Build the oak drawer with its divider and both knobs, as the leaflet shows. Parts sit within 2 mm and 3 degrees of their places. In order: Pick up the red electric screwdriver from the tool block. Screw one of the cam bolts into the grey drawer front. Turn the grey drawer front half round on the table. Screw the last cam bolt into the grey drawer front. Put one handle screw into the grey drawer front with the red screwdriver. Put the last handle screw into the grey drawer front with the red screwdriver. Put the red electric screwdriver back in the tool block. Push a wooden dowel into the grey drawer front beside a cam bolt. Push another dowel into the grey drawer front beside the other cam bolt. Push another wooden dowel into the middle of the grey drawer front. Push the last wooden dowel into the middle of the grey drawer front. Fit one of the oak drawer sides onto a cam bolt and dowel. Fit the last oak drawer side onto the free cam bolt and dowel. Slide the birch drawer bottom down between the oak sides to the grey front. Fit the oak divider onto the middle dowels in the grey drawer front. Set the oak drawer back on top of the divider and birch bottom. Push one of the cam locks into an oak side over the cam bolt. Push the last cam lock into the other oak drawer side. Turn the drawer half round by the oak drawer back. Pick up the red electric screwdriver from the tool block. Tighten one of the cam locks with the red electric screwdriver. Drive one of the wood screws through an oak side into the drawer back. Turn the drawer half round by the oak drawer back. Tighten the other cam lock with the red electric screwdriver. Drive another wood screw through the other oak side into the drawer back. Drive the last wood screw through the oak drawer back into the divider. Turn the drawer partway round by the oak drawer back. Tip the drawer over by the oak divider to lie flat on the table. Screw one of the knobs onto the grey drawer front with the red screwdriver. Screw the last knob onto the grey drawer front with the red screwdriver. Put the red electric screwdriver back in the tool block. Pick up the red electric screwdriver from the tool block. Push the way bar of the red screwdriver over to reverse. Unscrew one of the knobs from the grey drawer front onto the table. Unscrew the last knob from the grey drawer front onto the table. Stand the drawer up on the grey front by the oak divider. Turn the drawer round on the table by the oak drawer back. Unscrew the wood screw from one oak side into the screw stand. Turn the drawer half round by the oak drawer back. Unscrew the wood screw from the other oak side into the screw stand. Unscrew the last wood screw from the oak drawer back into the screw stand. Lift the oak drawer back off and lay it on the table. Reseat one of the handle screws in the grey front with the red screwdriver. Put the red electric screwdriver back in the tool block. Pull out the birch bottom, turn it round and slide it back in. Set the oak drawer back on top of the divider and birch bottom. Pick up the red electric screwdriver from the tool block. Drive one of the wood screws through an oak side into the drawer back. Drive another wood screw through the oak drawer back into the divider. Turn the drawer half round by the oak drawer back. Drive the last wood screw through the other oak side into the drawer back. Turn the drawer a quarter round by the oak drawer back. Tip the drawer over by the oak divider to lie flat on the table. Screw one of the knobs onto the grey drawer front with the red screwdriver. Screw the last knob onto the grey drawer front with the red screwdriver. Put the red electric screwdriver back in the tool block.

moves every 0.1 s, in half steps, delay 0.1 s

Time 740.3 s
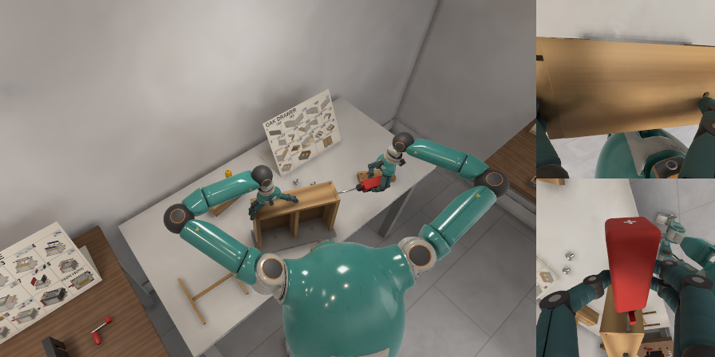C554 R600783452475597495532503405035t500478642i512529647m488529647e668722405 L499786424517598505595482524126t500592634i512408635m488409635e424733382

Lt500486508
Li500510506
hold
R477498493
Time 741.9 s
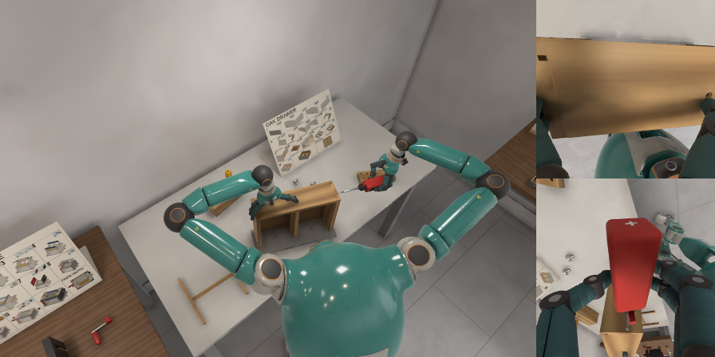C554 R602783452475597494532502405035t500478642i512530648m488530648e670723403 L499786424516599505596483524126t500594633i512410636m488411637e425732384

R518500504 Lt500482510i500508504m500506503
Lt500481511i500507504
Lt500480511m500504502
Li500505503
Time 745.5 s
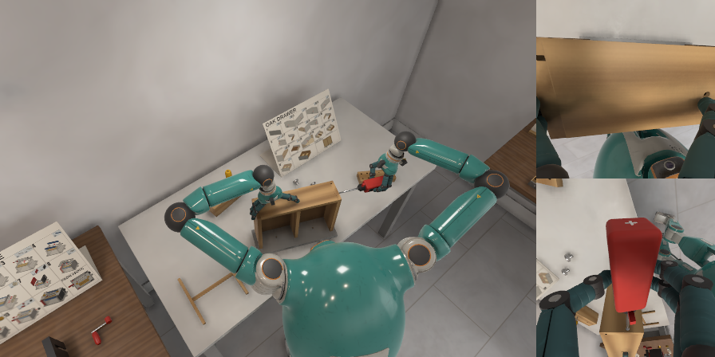C554 R601784452475597493532502405035t500478642i512530648m488530648e669723404 L500786424517598505595482524126t500592634i512409635m488409635e425732384

Lt500475512m500503502
Li500504503
Lt500488506
Lt500491504i500503502
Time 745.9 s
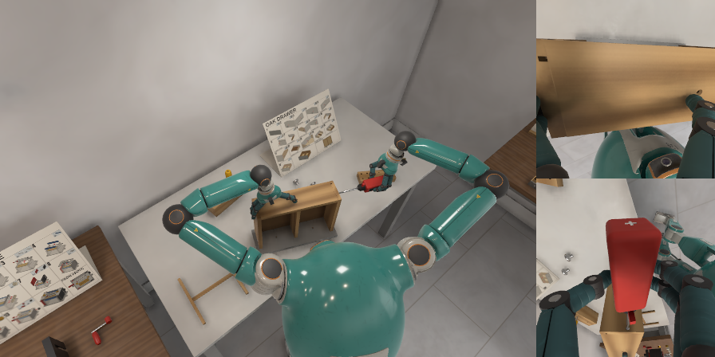C554 R601783452475597493532502405035t500478642i512530648m488530648e669723404 L500785424521598507595478524126t500581641i512410635m488409635e424732382

R500500500 Lt500493503
R498500500 L499512498t500495502i500503502
R492498498 Lt500497501i500502502
R488498497 Lt500499501
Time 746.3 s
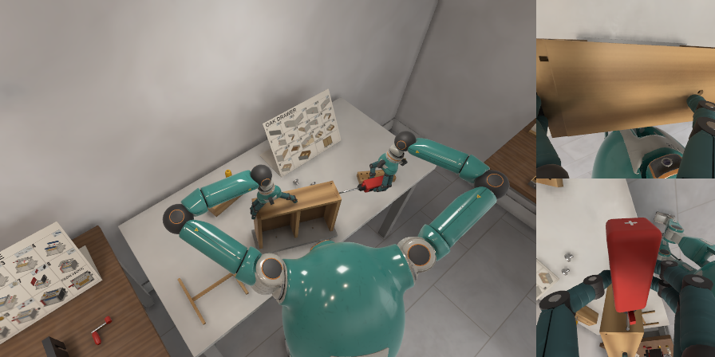C554 R601783452475597493532502405035t500478642i512530648m488530648e669723404 L500785424520598507595479524126t500582640i512410636m488410636e424732382

R484498496 Lt500500501i500502502
R481498495 Lt500501500m500502501
R482498496 Lt500501499
R484498496 Lt500501499
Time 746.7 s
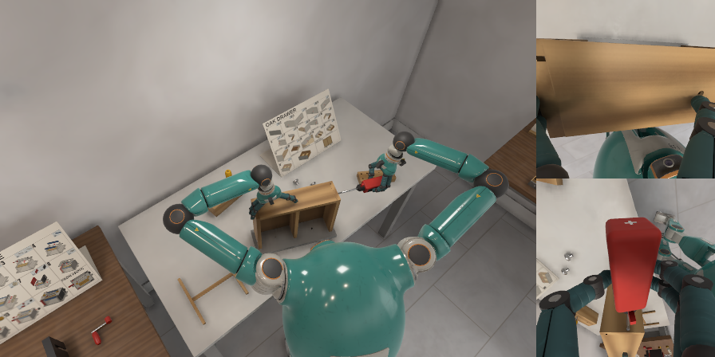C554 R600783452475597494532502405034t500478642i512530648m488530648e669723405 L500785424519598506595480524126t500586638i512407635m488408635e424732382

R482498496 Lt500502499m500504503
R481498493 Lt500502499i500506504
R481498493 Lt500502499i500507504
R481498493 Li500508505m500506504
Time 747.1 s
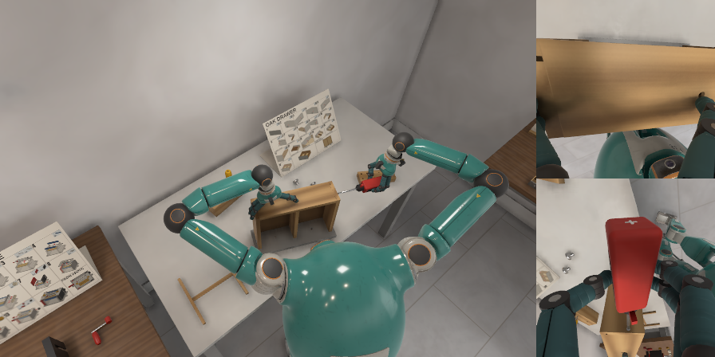C554 R599784451475597495532503405034t500479642i512530648m488530648e669723405 L499785424517598506595482524126t500590636i512406634m488407634e424732383

R481498493
R481498493 Li500509506m500507505
R479498493 Lt500500501i500510506m500508505
Lt500499500i500511506m500509506
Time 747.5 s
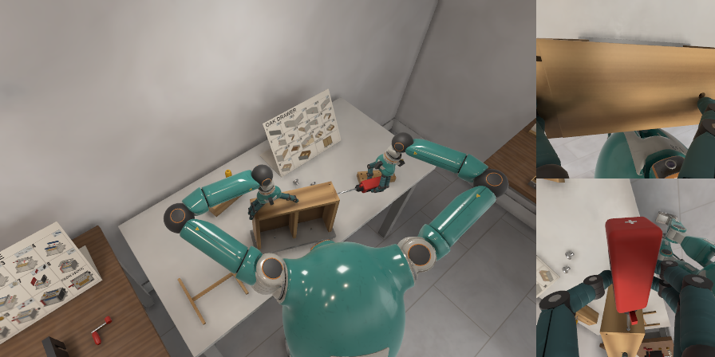C554 R599784451475597495532503405034t500479642i512530648m488530648e668723405 L499786424517598506595482524126t500592635i512406633m488406633e424732383

R479498495 Lt500499500i500512507m500510506
R479498495 Lt500499500m500511507
Li500512507
R479496493 Lm500512507
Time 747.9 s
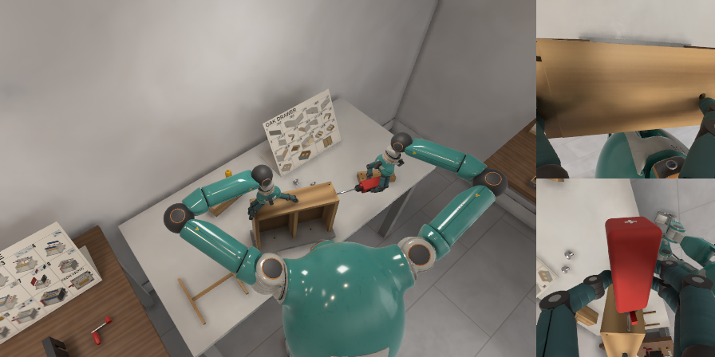C554 R598784451476597494532503405034t500479642i512530648m488530648e668723406 L499786424516599505595483524126t500593634i512407634m488406633e424732383

R477498493
Lt500498502i500513508m500513508
Lm500513508
Li500514508m500514508
